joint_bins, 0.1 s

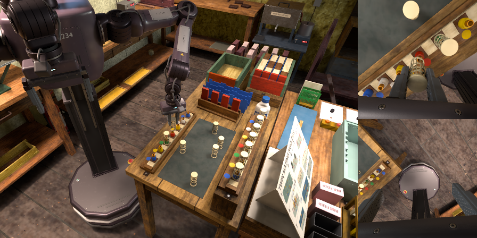R joints 165 -1 -141 98 -24 68 -165, 443 -13 495, 0 0 -100, 0 -100 0, 110. L joints 64 96 -95 128 -63 -17 110, 266 374 121, 0 0 -100, -13 -99 0, 26. Torso joints 791. Base. Camera 986 46 864, -66 33 -68, 43 90 2

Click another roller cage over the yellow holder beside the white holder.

128 128 128 128 128 128 128 255 133 138 121 128 132 130 118 39 128 128 128 128
